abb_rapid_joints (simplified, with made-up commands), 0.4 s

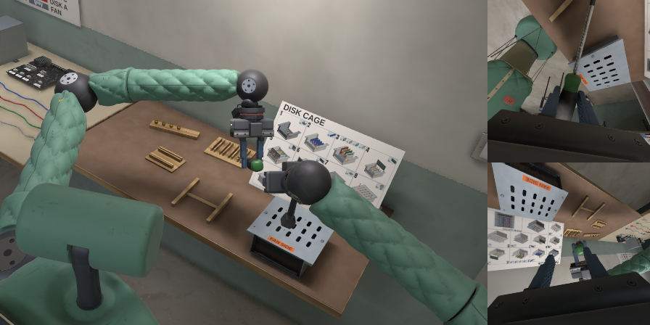R joints 114 56 -78 137 -91 65 -133, 562 -86 324, 55 52 -65, -68 73 0, 54. L joints 104 39 -82 104 132 -89 -62, 656 41 255, -35 -36 -86, 73 -68 -1, 31. Torso joints 505. Base. Camera -243 -410 1034, 70 37 -61, 55 -82 13
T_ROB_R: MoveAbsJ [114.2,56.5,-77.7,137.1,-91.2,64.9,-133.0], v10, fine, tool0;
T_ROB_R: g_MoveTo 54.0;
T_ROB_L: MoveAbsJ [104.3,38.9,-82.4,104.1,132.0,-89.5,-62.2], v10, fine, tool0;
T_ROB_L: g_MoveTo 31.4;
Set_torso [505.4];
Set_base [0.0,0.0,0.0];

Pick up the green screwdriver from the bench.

T_ROB_R: MoveAbsJ [109.2,56.9,-77.4,135.9,-97.6,53.9,-138.2], v100, fine, tool0;
T_ROB_L: MoveAbsJ [104.9,36.4,-82.1,103.6,132.9,-86.2,-58.4], v100, fine, tool0;
T_ROB_L: g_MoveTo 0.3;
Set_torso [504.3];
